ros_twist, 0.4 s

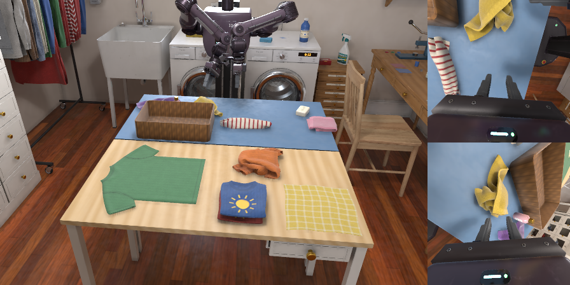R 420 -83 112, 55 -27 -79, 72 -34 61, 33. L 464 90 148, 0 0 -100, -100 0 0, 32. Base. Camera 2288 144 870, -85 -8 -51, -10 99 0

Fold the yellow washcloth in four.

right_twist: {linear: {x: -0.009, y: 0.039, z: -0.041}, angular: {x: -0.12, y: -0.25, z: -0.24}}
right_gripper: {position: 0.033}
left_twist: {linear: {x: 0.000, y: 0.001, z: 0.000}, angular: {x: 0.00, y: 0.00, z: 0.00}}
left_gripper: {position: 0.032}
cmd_vel: {linear: {x: 0.000, y: 0.000}, angular: {z: 0.000}}
